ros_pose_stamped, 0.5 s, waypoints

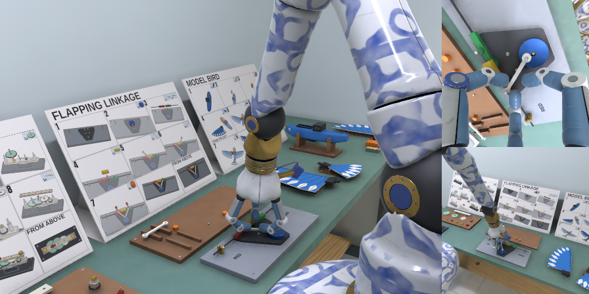R 442 -86 38, 18 -11 -98, -73 65 -21, 20, tips 0 -18 133, 16 9 132, -16 9 133. Base. Camera -156 478 485, 74 -59 -32, -62 -79 1
pose: {position: {x: 0.4420, y: -0.0864, z: 0.0378}, orientation: {x: -0.409, y: 0.906, z: -0.088, w: 0.060}}
gripper: {position: 0.0203}
thumb: {thumb_x: 0.0000, thumb_y: -0.0184, thumb_z: 0.1326}
index: {index_x: 0.0156, index_y: 0.0093, index_z: 0.1325}
middle: {middle_x: -0.0156, middle_y: 0.0088, middle_z: 0.1326}
base: {forward: 0.0000, left: 0.0000, turn_left: 0.000}

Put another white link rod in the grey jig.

pose: {position: {x: 0.5007, y: -0.0257, z: 0.0562}, orientation: {x: -0.015, y: 0.996, z: -0.089, w: 0.013}}
gripper: {position: 0.0204}
thumb: {thumb_x: 0.0000, thumb_y: -0.0180, thumb_z: 0.1325}
index: {index_x: 0.0156, index_y: 0.0091, index_z: 0.1323}
middle: {middle_x: -0.0154, middle_y: 0.0088, middle_z: 0.1323}
